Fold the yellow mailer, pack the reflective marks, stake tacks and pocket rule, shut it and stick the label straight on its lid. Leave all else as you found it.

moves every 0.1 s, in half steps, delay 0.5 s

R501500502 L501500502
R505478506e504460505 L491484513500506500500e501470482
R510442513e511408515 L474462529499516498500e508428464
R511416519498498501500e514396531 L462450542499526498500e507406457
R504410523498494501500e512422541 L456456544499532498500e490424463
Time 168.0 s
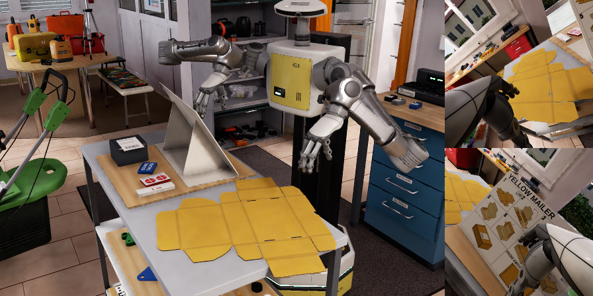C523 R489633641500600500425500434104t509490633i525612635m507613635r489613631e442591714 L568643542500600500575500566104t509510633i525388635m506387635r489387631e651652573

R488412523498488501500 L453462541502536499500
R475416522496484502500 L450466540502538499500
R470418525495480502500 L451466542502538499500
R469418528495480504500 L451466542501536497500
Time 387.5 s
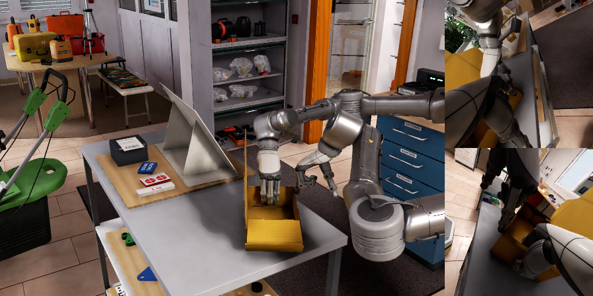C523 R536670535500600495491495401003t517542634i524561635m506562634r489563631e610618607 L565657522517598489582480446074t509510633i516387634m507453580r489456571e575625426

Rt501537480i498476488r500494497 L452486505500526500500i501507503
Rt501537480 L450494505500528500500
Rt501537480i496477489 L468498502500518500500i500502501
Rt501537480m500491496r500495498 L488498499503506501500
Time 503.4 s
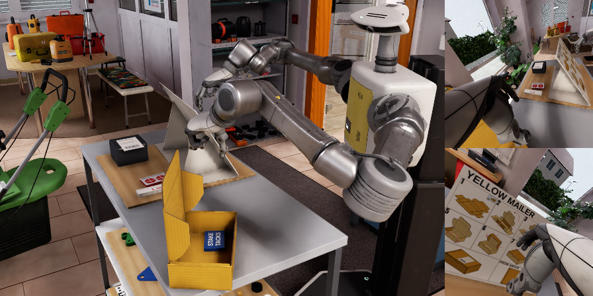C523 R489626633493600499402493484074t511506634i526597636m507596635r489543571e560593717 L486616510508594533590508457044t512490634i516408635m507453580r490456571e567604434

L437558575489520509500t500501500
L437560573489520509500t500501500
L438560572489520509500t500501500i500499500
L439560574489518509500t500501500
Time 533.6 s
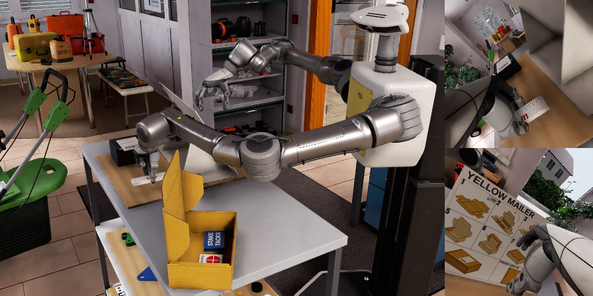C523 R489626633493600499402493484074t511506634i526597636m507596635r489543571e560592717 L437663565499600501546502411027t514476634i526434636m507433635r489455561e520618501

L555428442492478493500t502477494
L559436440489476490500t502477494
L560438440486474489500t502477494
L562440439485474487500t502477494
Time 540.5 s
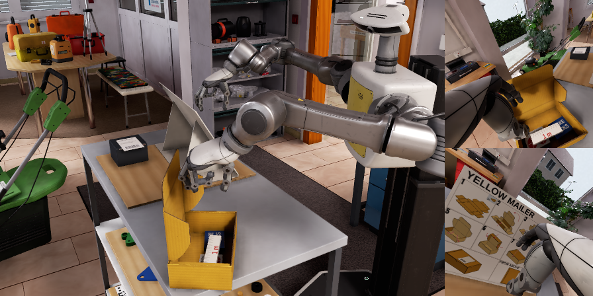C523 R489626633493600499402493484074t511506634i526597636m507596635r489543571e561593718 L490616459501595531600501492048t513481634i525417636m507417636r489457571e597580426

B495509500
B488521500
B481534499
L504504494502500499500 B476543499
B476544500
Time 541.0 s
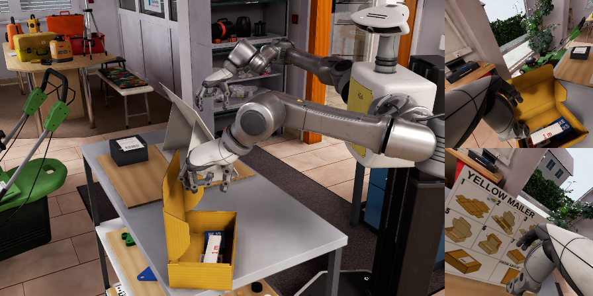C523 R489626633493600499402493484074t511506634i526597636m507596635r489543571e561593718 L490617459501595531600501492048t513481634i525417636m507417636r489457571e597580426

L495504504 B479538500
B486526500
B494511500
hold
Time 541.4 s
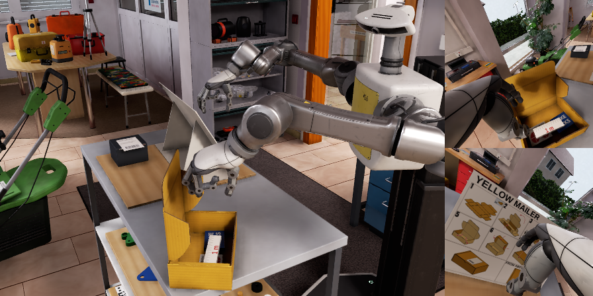C523 R493626626494600499402493484074t511506634i526597636m507596635r489543571e565593710 L494617452501595530600501492048t513481634i525417636m507417636r489457571e602580418

hold
hold
hold
hold
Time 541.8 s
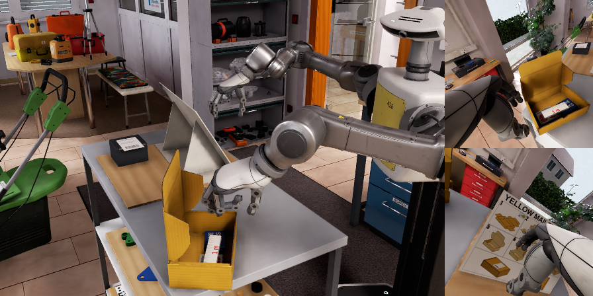C523 R504625609493600500402493484074t511506634i526597636m507596635r489543571e575593694 L504617434501595531600501492048t513481634i525417636m507417636r489457571e611581402

hold
hold
hold
hold
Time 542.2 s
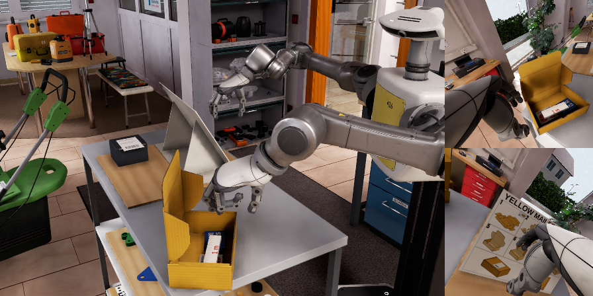C523 R503626610493600499402493484074t511506634i526597636m507596635r489543571e575593694 L504616436501595531600501492048t513481634i525417636m507417636r489457571e611580402

hold
R505494472501486497500t500501500m500499500 L484508494502500499500
R514486439503470492500i500499500m500498500 L471514485504500500500
R515484423504464489500t500503500m500499500 L460520485506500499500
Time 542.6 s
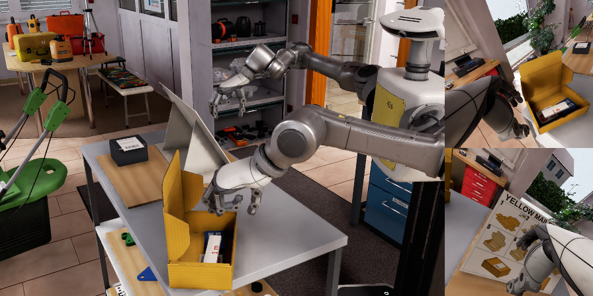C523 R503626609493600499402493484074t511506634i526597636m507596635r489543571e575593694 L504617435502595531600501492048t513481634i525417636m507417636r489457571e611580402

R514484421502464490500t500509500i500496500m500496500r500501499 L455522492508500499500
R513482417500466491500t500501500i500498500m500499500r500500501 L453520499510500498500
R510484412498470490500t500504500i500498500m500497500r500501500 L455520503511500499500
R503488404491478491500t500498500i500499500m500499500r500500501 L455520503511500499500t500501500
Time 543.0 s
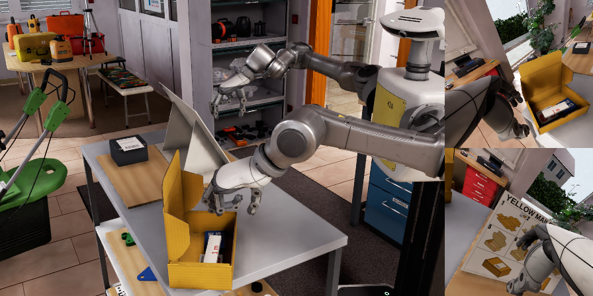C523 R504625607494600499402494480074t511506634i526597636m507596635r489543571e573593693 L503617434502595531600501492048t513481634i525417636m507417636r489457571e610581402

R494494400487488491500t500500499m500498500 L455520503508500499500
R485500399482498490500t500501500e429504416 L454520506508500499500
R479504402481506491500t500507500i500497500m500497500r500500499e436506417 L455522507511500499500
R474508404479512492500t500501500i500498500m500499500r500499500 L457522506511500499500i500499500m500499500
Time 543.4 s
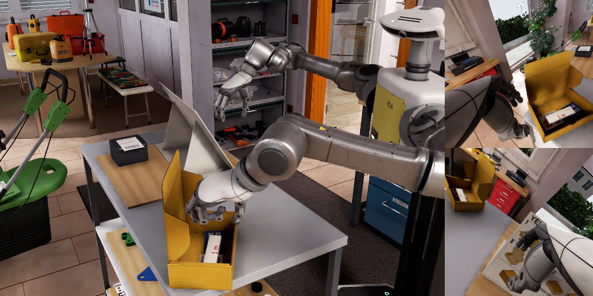C523 R508621590501600501410501455065t512512634i526594636m507593635r489544570e562591685 L495621432503593537600501492048t513481634i525417636m507417636r489457571e602587403

R468510407477516493500t500504500m500498500r500500499 L459524506508500499500
R461516410475520494500t500498500i500498500r500500501 L457524506508500499500
R455522415473524495500t500501500i500499500m500498500 L457524506511500499500
R448528420474528496500m500499500 L457524506511500499500t500501500
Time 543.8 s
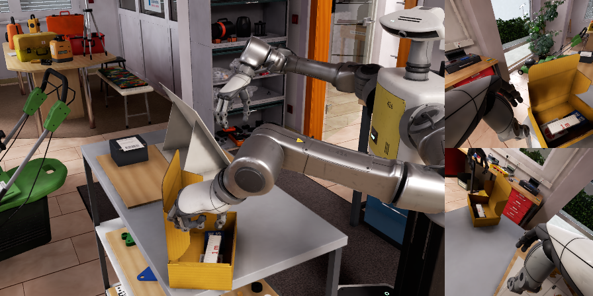C523 R508619568508599494416503446065t512511634i526593636m507592635r489544571e549593671 L485624433504590544600500491049t513482634i525417636m507417636r489457571e593593405

R445532428476530496500t500506500i500498500m500497500r500500499 L458524508508500499500
R442536436477530497500t500501500i500499500m500499500r500500499 L457524511508500499500
R441538443477532497500t500501500i500496500m500498500r500500499 L457522513506498499500
R441538448477532497500t500504500m500497500 L465522516504498500500
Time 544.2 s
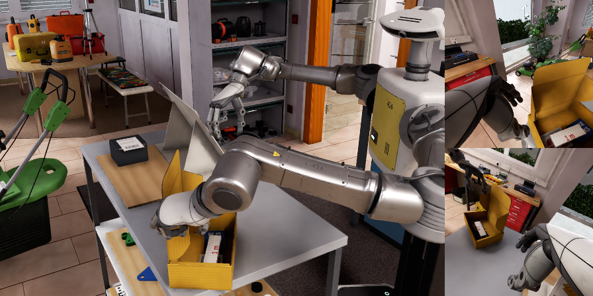C523 R502620546512597477411501455059t513514634i525591636m507590635r489543571e539598656 L477629434505586551600500491050t513482634i525416636m507416636r489457571e584598409

R440540450479532498500t500501500i500499500m500499500r500500501 L478522519503500501500
R440538450479532498500t500499500i500499500e490540416 L499526522504500500500e513512490
R444540449479532498500t500498500i500498500m500499500e493540413 L516528526508500499500t500498500i500501500m500501500
R462544449479524498500e499544421 L522520529511500499500
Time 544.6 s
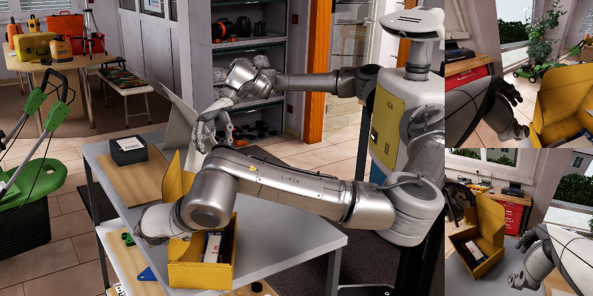C523 R491625529510591459403499474054t513517634i525589636m507587635r489543571e534608642 L468633435506582557600500490050t513483634i525416636m507416636r489457571e574603414

R479546455482516499500e504546432 L520510535513500499500t500498500i500503500m500503500
R493534466486508502500e505534447 L519504537513500499500t500496499i500503499m500503499
R500516476488504503500 L518502534513500499500t500494499i500504499m500503499r500500499
R502506479490502502500 L510500513504500498500t500497499i500502499
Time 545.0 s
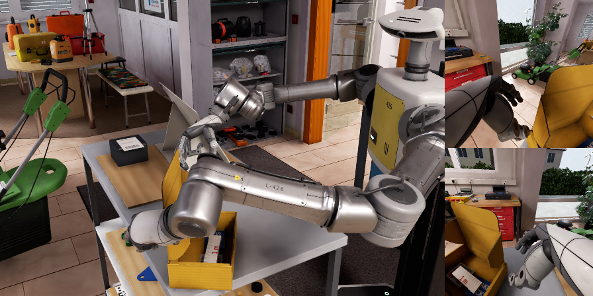C523 R479632516501584445400499496052t513518634i525587636m507586635r489543571e532618629 L463638438506580560600500491050t513483634i525416636m507416636r489457571e571606417

R501504484492502501500 L500502491496500500500t500501500i500498500m500499500r500499500
R501500508500500500500 L492498477491500500500t499506500i500495500m500496500r500500501
R501494535508500499500 L489490472491500500500
R495476546513500499500 L488466473491500500500m500497500
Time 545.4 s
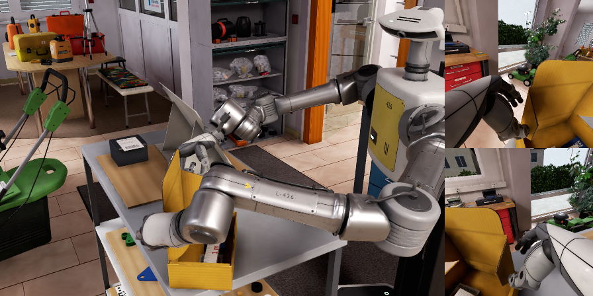C523 R474640506495576436400501508051t513517634i525584636m507585635r489543572e532627620 L468640445506574567600500491045t513480634i525419636m507419636r489457571e576608413

R491464539511500499500 L487448475492500501500
R494472525506500499500 L491460484494500501500
hold
hold
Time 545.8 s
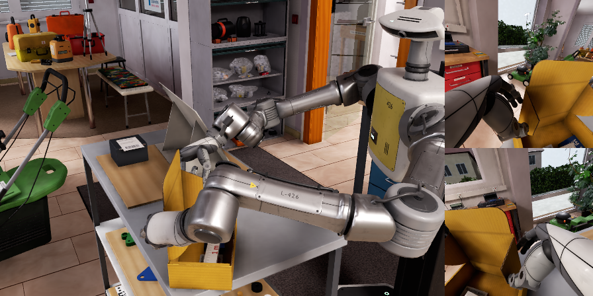C523 R475639503494574433400500509051t513517634i525584636m507585635r489543572e533630618 L469639444506575566600500491044t514479634i525419635m507419635r489456571e577608413

hold
hold
hold
R497504503
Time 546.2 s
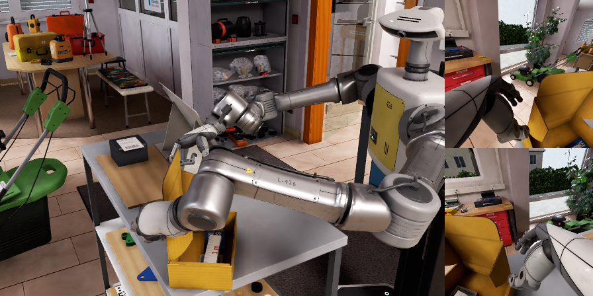C523 R474633510494578438400499509051t513517634i525584636m507584635r489543572e532624622 L467631438505578562600500491051t513483634i525416635m507416635r489457572e574604414

R494506507
R494508507
hold
hold
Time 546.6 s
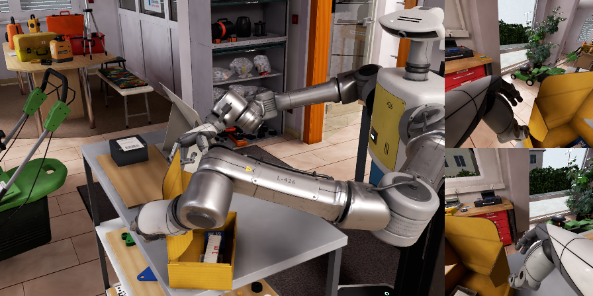C523 R474633510494578438400500509051t513517634i525584636m507584635r489543572e532624622 L467631438506578562600500491051t513483634i525416635m507416635r489457572e574603414

hold
L537484499491500500500t500502500i500499500m500499500
L578466502485500500500i500498500m500498500
L593450521478500501500t499503500i500497500m500497500e602444449
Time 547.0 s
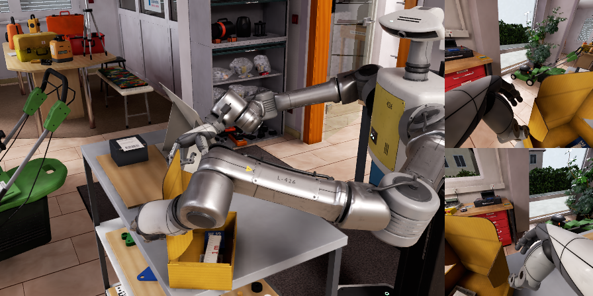C523 R473634511494578438400500509051t513517634i525584636m507584635r489543572e532624623 L467631438505578562600500491051t513483634i525416635m507416635r489457572e574603414

L584450550474500501500t500501500i500498500m500498500e587438465
L563466581473500499500t499503500i500497500m500497500e563450480
Re495486478 L544490601473500499500t500501500i500499500m500499500
L526520605473500499500t499504500i500496500m500497500
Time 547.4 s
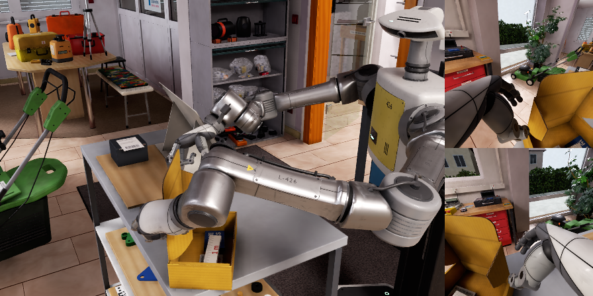C523 R473634511494578438400500509051t513517634i525584636m507584635r489543572e532624623 L470630438506580560600500491051t513483634i525416635m507415635r489457572e577602412

R493506499 L515542601474502501500t500501500i500499500m500499500
L508562595476502500500t499504500i500496500m500496500
L504570591476500500500t500501500i500499500m500499500
L498580582474500501500t499504500i500496500m500496500
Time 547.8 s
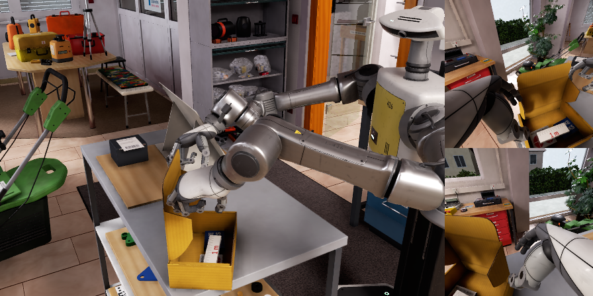C523 R474634511494578438400499509051t513517634i525584636m507584635r489543572e532624623 L488620446504589545600500492056t513485634i525413635m507413635r489457572e593591405

L492588574474500501500
L484594558482500499500
L480598542491500500500
L485598529
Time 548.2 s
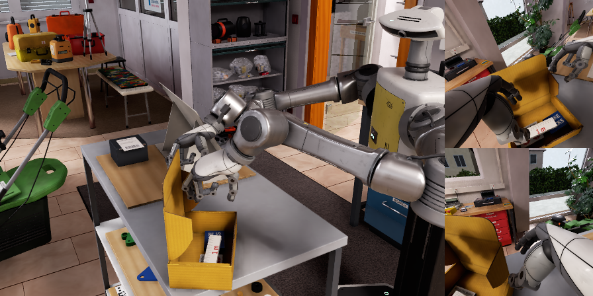C523 R473634511494578438400500509051t513517634i525584636m507584635r489543572e531623623 L492628466503596526600499492062t512488634i525410635m507410635r489457572e588592407

L496592524
L501578522
L501562517e518528492
L499538512
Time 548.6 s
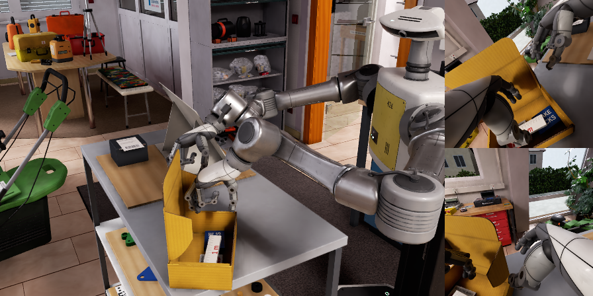C523 R474634511494578438400499509051t513517634i525584636m507584635r489543572e532623623 L492645480503600509600498493069t512491634i525406635m507407635r489457572e576603413

L498518505t500501500
hold
L498502501
hold
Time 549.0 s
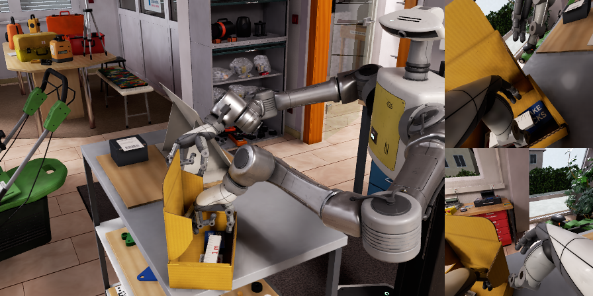C523 R473634511494578438400500509051t513517634i525584636m507584635r489543572e532623623 L490664485503600508600498493069t512492634i525406635m507406635r489457572e572615417

Lt500502500
hold
L498500501
hold
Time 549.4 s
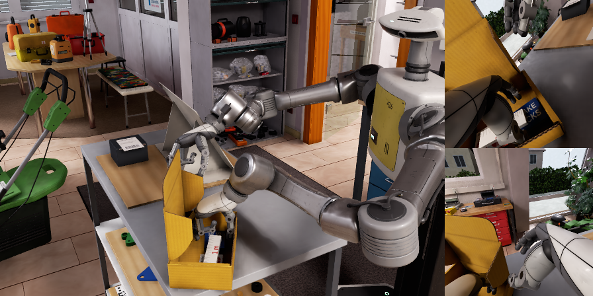C523 R473634511494578438400499509051t513517634i525584636m507584635r489543572e532623623 L490668487503600508600498493069t512491634i525406635m507406635r489457572e572618417

hold
hold
L498512505
L500522504
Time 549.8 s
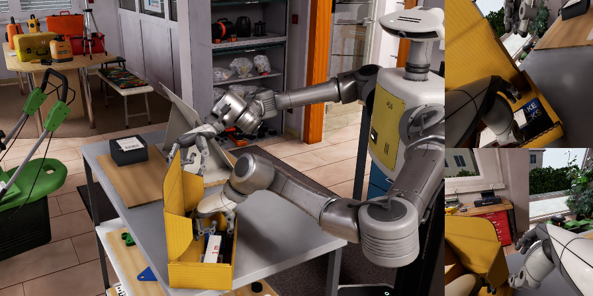C523 R473634511494578438400500509051t513517634i525584636m507584635r489543572e532623623 L490668487503600508600498493069t512492634i525406635m507406635r489457572e572618417

L502526504
L502524504
L499516503
hold
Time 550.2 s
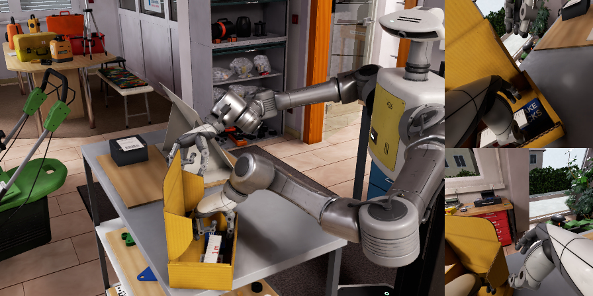C523 R473634511494578438400500509051t513517634i525584636m507584635r489543572e532623623 L490668486503600508600498493069t512492634i525406635m507406635r489457572e572617417

hold
L499504503t500499500i500503500m500502500
Lt501495500i500506500m500505500
Lt501495500
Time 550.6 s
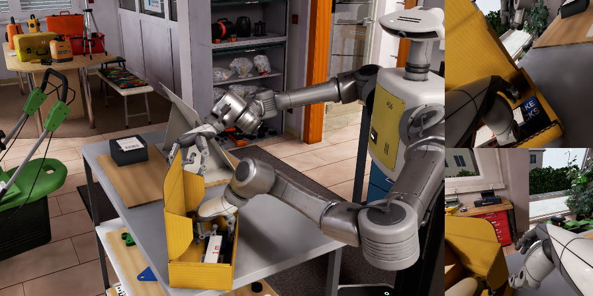C523 R473634511494578438400500509051t513517634i525584636m507584635r489543572e532623623 L491672487503600508600498493070t512492634i525406635m507406635r489457572e573620417

Lt501495500i500505500m500505500
Lt501495500i500505500m500505500
Li500505500m500505500
Lt500501500i500505500m500505500
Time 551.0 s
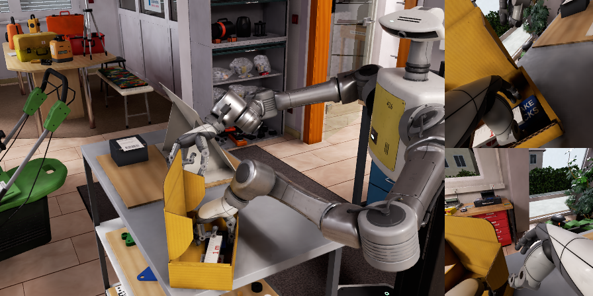C523 R473634511494578438400500509051t513517634i525584636m507584635r489543572e532623623 L491672487503600508600498493069t512492634i525407635m507407635r489457572e573620417

Li500505500m500505500
Li500499500m500504500
Lm500505500
Lt500498500i500501500m501500500
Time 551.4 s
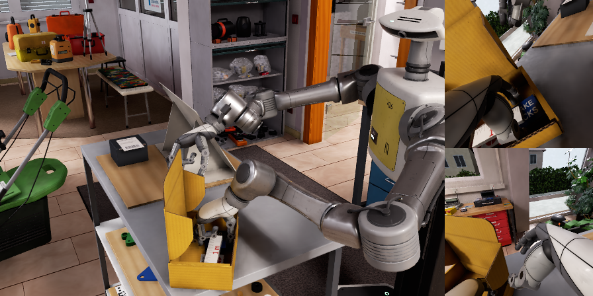C523 R473634511494578438400500509051t513517634i525584636m507584635r489543572e532623623 L491673487503600508600498493057t512487634i525414635m507413635r489457572e573620417

Lt501492500i500504500m500502499r500500499
Lt501486499i500507499m500505498r500500497
Lt501484498i499507499m499507498
Lt501486498i499507499r500500497
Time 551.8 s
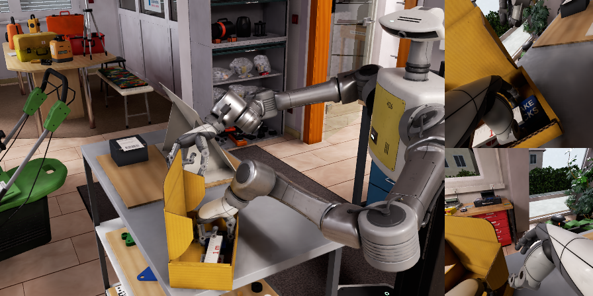C523 R473634511494578438400500509051t513517634i525584636m507584635r489543572e532623623 L491673487503600508600498493054t512488634i526418635m507418635r489457572e573620417

L496502502t501485498i499508499m500508498r500500497
L496500500t501486498r500500497
L495500489t500486498r500500497
L495502480t500489499i500506499m500506499
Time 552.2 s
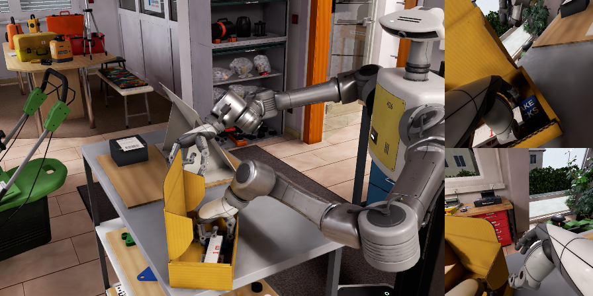C523 R473634511494578438400500509051t513517634i525584636m507584635r489543572e532623623 L491673487503600508600498493051t513486634i526418635m507419635r489457571e573620417

L497502484t500496500i500502500m500502500r500500501
L498502495t500500501i500499500m500499500
Lt500501500
Li500498500m500499500
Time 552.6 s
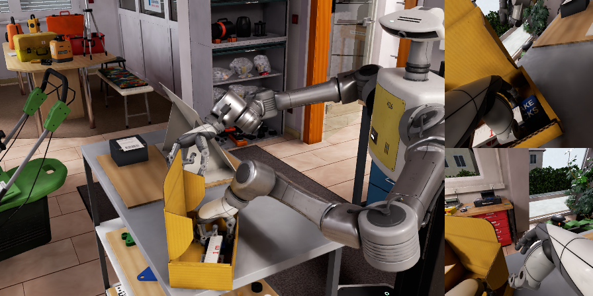C523 R473634511494578438400500509051t513517634i525584636m507584635r489543572e532623623 L491672487503600508600498493050t513485634i525418635m507419635r489457567e573620417

Lm500499500
Lt500502500i500497500m500497500
Lt500503500m500497500
Lt500502500i500497500m500497500
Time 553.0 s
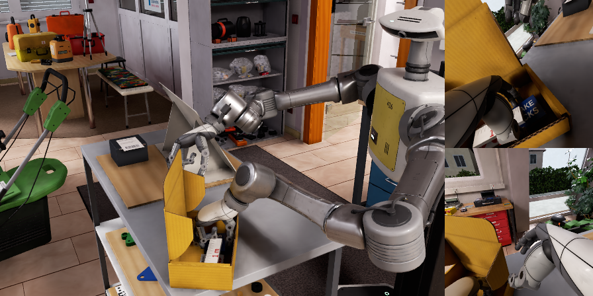C523 R473634511494578438400500509051t513517634i525584636m507584635r489543572e532623623 L490672483503600508600498493052t512487634i526418635m507419635r489457566e574619416

Lt500499500i500497500m500496500r500500502
Li500497500r500500504
Lt500502500i500494500m500494500
hold
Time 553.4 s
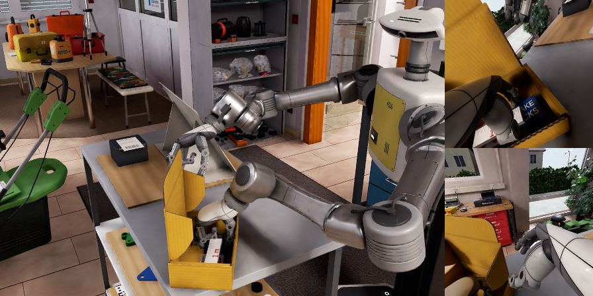C523 R473634511494578438400500509051t513517634i525584636m507584635r489543572e532623623 L490672484502600508600498493055t512488634i526416635m507417635r489457567e574619416

Lr500500501
Lt500501500r500500501
hold
hold
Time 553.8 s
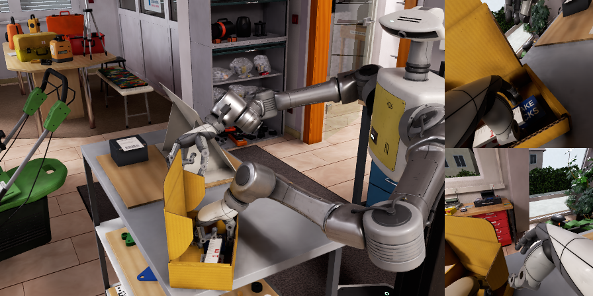C523 R473634511494578438400500509051t513517634i525584636m507584635r489543572e532623623 L490672483503600508600498493060t512489634i526412635m507412635r489457568e574619416

hold
R472504502502500499500t500499500i500501500m500501500 L496456502
R446506498505502498500t500498500i500502500m500502500 L499408503
R435508492 L504386505e517424479
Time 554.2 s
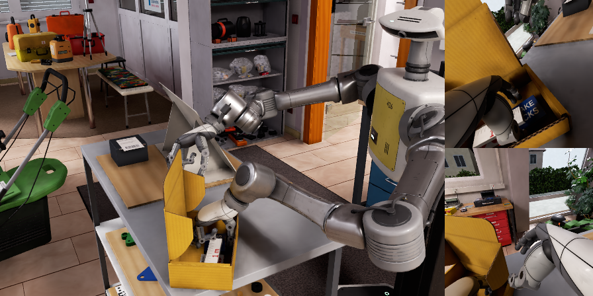C523 R473634511494578438400500509051t513517634i525584636m507584635r489543572e532623623 L490672484503600508600498493067t512491634i526408635m507408635r489457571e574619416

R439512486504502500500 L509390505498502501500e520424480
R445518477503500501500 L510388507496502502500e522426481
R454524466498498501500 L511390506496502502500t500499500i500501500
R468530459494494501500 L507388506497502503500
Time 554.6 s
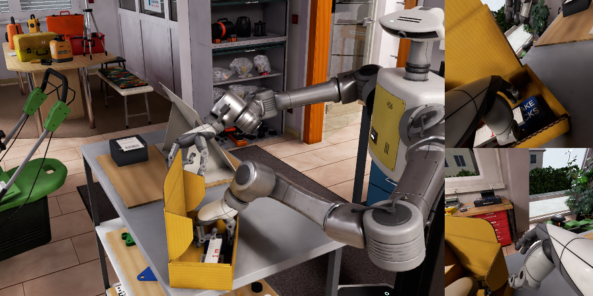C523 R472634511494579439400500509051t513517634i525584636m507585635r489543572e531622622 L490669483502600508600498493067t512491634i526408635m507408635r489457571e574617416

R482536455492490501500 L501388506497502503500
R488542455490488502500 L489390505496502502500
R491544456489488501500i500501500m500501500 L474394505495500502500m500501500
R494548457489488501500 L450404505495500502500
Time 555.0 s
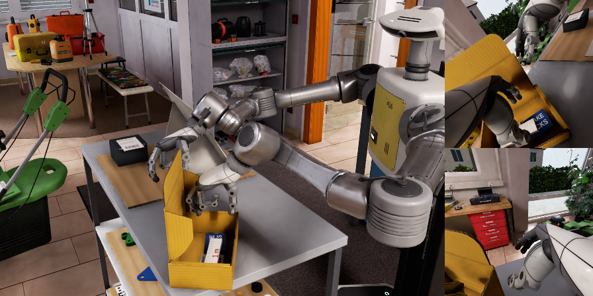C523 R459636507495581441400501509055t513515634i525586636m507586635r489543572e530619613 L492644484501600507600499492067t512491634i526407635m507408635r489457571e574603415

R495552460489488501500t500499500e512516449 L426420507496502502500i500501500m499500500
R497558469489488501500i500501500e513518457 L406446514497502503500t500499500m499500500
R497560475491488500500t500498500i500501500m500501500 L394470518495500504500
R499562478491488500500 L388494514495500504500e461500540
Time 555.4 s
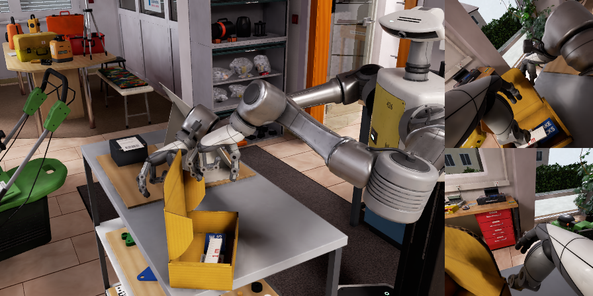C523 R455643498499578437400501503055t513515634i525586636m507586635r489543572e531622604 L493620484498600505600502491066t512490634i526408635m507408635r489457571e572591416

R500558480491490500500 L393508507e469506534
R499536489496494500500 L433512502
R499514498 L474508501
L496504502
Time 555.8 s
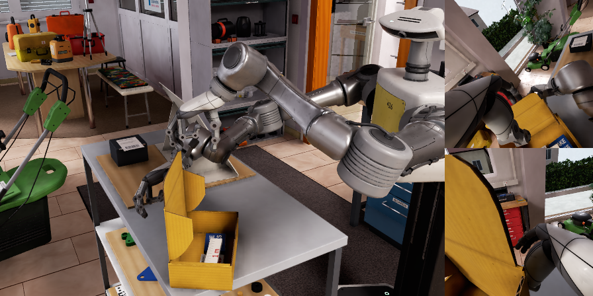C523 R454653489505573432400501493056t513515634i525587636m507587635r489543572e533626597 L479602486497600502599503490065t512490634i526409635m507408635r489457571e561585426

hold
hold
hold
L492508501
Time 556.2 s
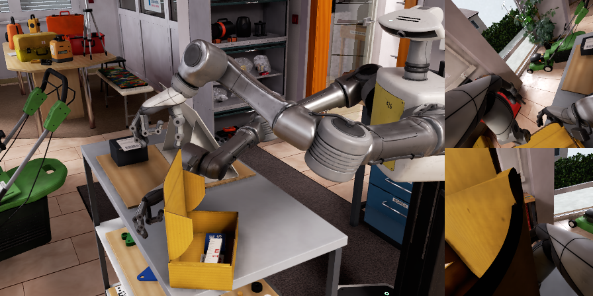C523 R454664484511569429401500486058t512513634i525588636m507588635r489543572e535630592 L459601487496600501599504490065t512490634i526409635m506408635r489457571e551584438

L490508502
hold
hold
hold
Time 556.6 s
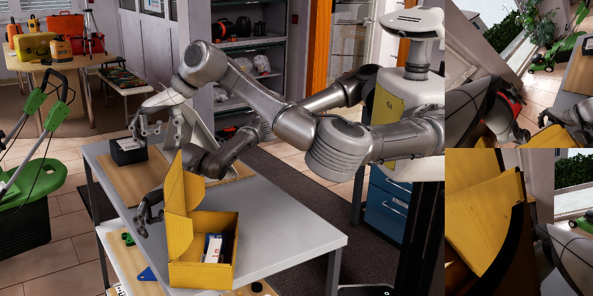C523 R455663485510569429401500486058t512513634i525588636m507588635r489543572e535630592 L460601487495600500599505490065t512490634i526409635m506408635r489457571e551584438

R505502502496500500500 L501514502
R510502502491500500500 L500526500501500502500
R510504502490500498500 L497528499
R510504502490500498500 L500520500501500502500
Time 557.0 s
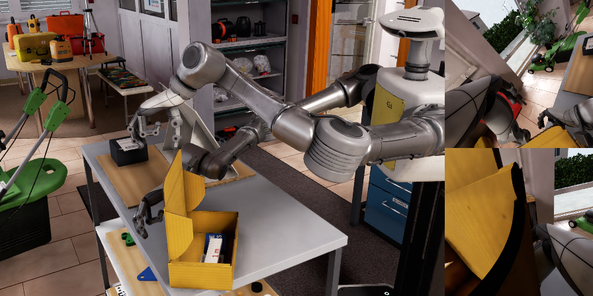C523 R455664484510569429401500486058t512513634i525588636m507588635r489543572e535630591 L459602487495600500599505490065t512490634i526409635m506408635r489457571e550585438

L525512497500500509500
L553506496502500519500
L572510494502500523500
R500504500 L572514494503500525500
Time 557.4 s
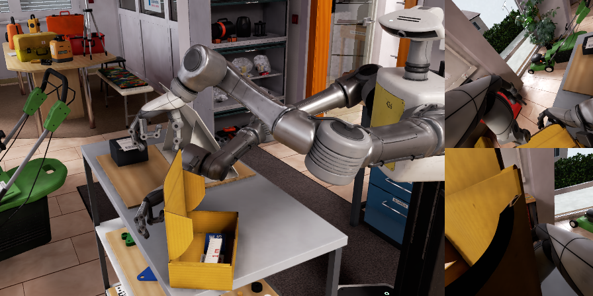C523 R456663484510567427401500486058t512513634i525588636m507588635r489543572e535631593 L459604487494600500599506490065t512490634i526409635m506408635r489457571e551586437

Rt500497500 L568522495504500524500
L566528496504502523500t500502500e596518426
L566534494502502523500t499503500
Rt499496500 L564538495503500525500
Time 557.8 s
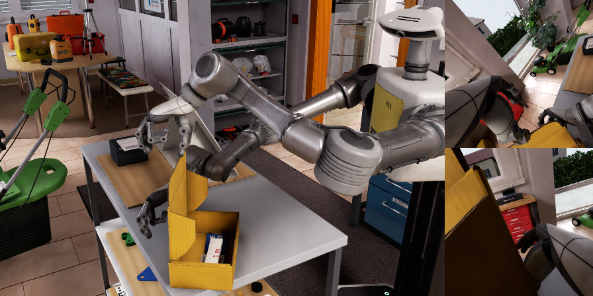C523 R457663484511564424401500486057t513515634i525588636m507588635r489543572e536634595 L464606486487599501599513490063t512488634i526409635m506408635r489457571e556589430

L560544497504500524500t499504501
Rt499495500 L550548499503502521500
L522550501501502513500
Rt499495500 L493550503502500504500
